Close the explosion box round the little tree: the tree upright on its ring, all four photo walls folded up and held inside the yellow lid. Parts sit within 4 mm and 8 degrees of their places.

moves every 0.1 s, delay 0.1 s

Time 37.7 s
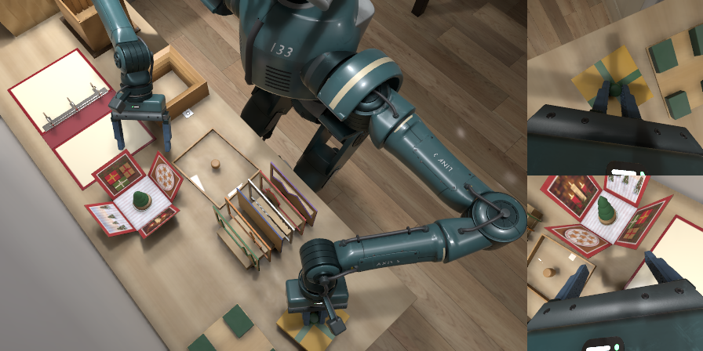C566 R428732370498582443400500504100e399678470 L523732275503595468400501494021e595679308

L471453517515525501500
L467452518516528502500
L462455519515529504500
L457461521514529506500e463492482
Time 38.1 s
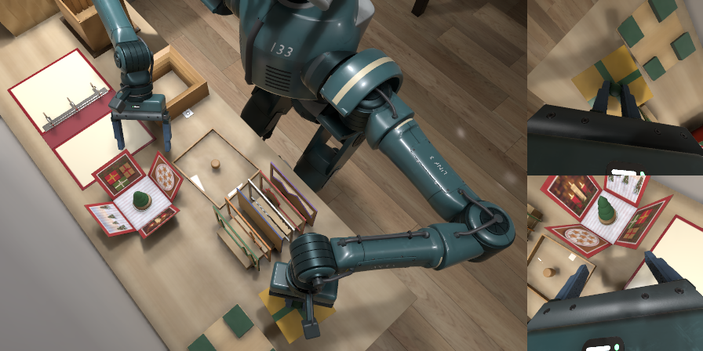C566 R428732370498582443400500504100e399678470 L510713282493599490405496530021e584678301

L451471523512528507500e459490483
L446479523510527508500e456493484
L442489523508525508500e456495487
L441497523507522509500e456497490
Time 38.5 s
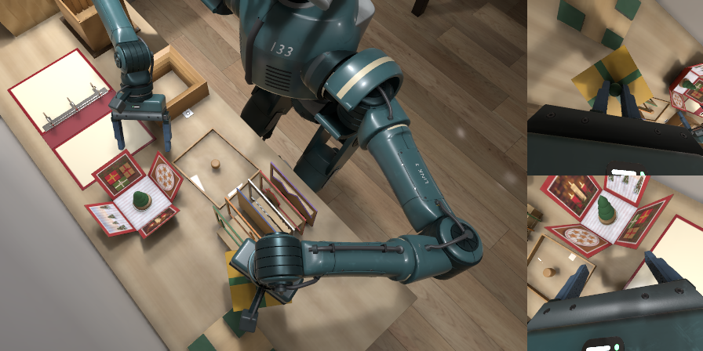C566 R428732370498582443400500504100e399678470 L492702290484598509422482560021e571675295

L441502523506521509500e456500493
L442505522505520509500e454506495
L442507522503519510500e456506498
L443510523502519511500
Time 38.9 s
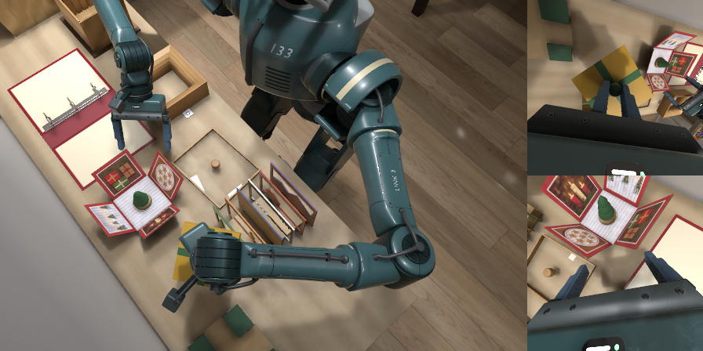C566 R428732370498582443400500504100e399678470 L465702301477594526451465580021e546676292

L444512523501519511500
L444514524501519511500
L445516524500518511500
L448517523499517511500
